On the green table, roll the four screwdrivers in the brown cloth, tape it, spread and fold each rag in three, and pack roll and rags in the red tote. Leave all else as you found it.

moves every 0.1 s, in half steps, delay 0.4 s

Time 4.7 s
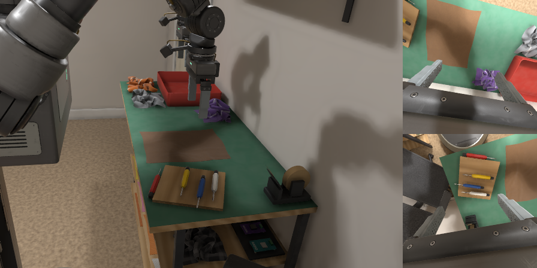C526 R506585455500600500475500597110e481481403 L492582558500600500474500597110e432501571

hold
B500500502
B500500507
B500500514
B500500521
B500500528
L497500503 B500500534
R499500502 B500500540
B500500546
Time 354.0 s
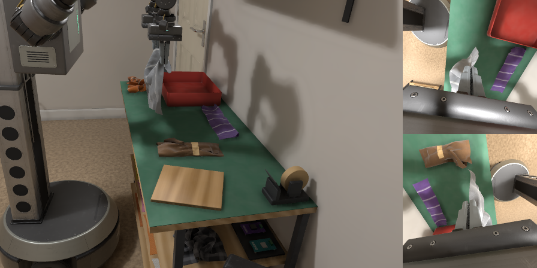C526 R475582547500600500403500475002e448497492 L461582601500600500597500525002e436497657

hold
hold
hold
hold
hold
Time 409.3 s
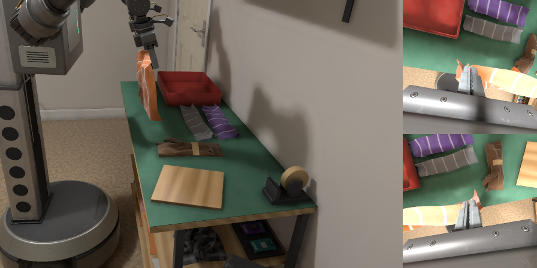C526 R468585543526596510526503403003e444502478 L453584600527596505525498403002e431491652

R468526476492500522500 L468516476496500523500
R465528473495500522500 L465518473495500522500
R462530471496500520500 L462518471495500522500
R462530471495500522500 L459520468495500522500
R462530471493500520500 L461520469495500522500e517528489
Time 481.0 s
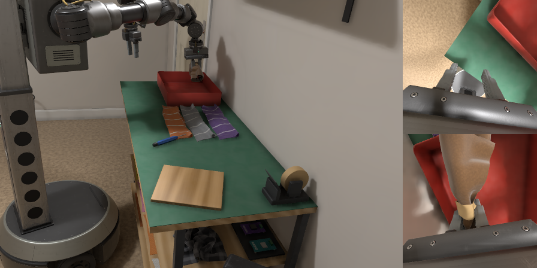C526 R505625665511599503404512476018e463544611 L423613689507600506566500425051e376511717

R500544500
R500542500
R500540500
R500536500
R500528500
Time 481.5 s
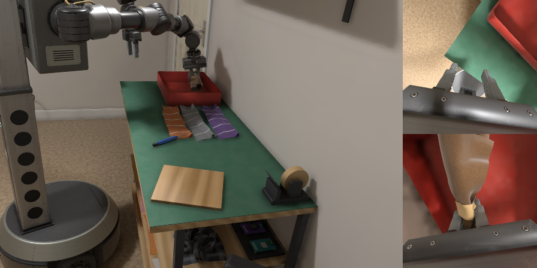C526 R505637668513599503404513475018e459555615 L422613689507600506566500425051e376511717

R500520500501498498500
R500516500
R500514500500500500500
R498514499
R500508500
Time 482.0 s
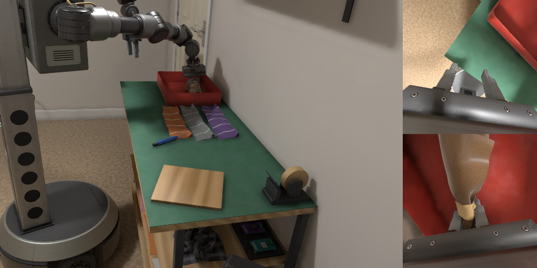C526 R505646668513599503404514475018e457563616 L423613689507600506566500425051e376511717

hold
hold
hold
hold
hold
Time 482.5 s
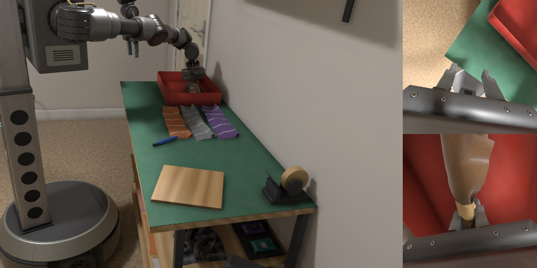C526 R505650668514599503404514475018e456566616 L422613689507600506566500425051e376511717

hold
hold
hold
hold
hold
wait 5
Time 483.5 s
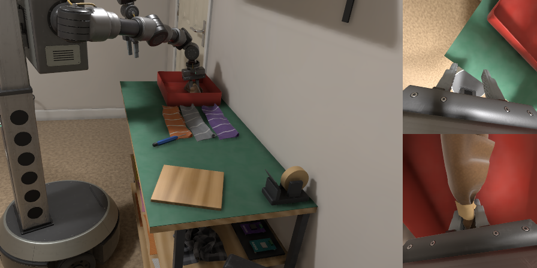C526 R505650668514599504404514475018e456566616 L422613689507600506566500425051e376511717

hold
hold
hold
hold
hold
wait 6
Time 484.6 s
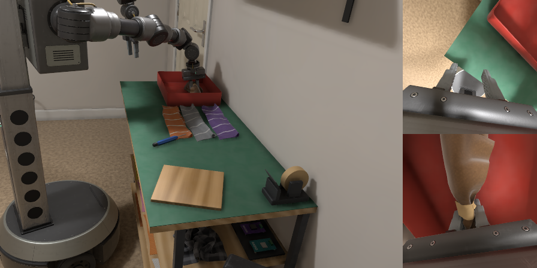C526 R505650668514599504404514475018e456566616 L422613689507600506566500425051e376511717

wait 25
R500500500500500500510
R500500500500500500504
hold
hold
hold
hold
R498500499500500500505
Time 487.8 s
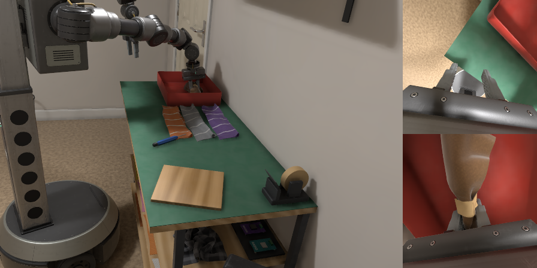C526 R505650668514599503404514475027e456566616 L422613689507600506566500425051e376511717

hold
R500502500500500500511
hold
R500502500500500500507
hold
